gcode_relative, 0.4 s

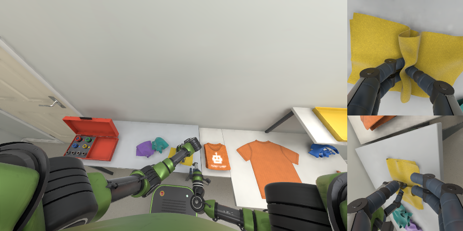R 297 -115 90, 65 8 -76, -76 14 -63, 18, tips 0 -18 145, 12 17 147, -12 17 147. L 398 -33 22, 0 -1 -100, -3 100 -1, 0, tips 0 8 147, 12 -5 148, -12 -6 148. Base. Camera 105 4 951, 59 5 -81, 8 -100 0

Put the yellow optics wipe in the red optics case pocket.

T1 G91 G1 X0.0 Y0.0 Z0.0 A0.0 B0.0 C0.0 S17.9
T2 G91 G1 X0.8 Y0.0 Z3.2 A-0.7 B0.0 C0.0 S0.0
T2 M100 (thumb) 0.0 -11.2 -6.9
T2 M100 (index) 0.0 8.5 -4.8
T2 M100 (middle) 0.0 9.3 -4.8
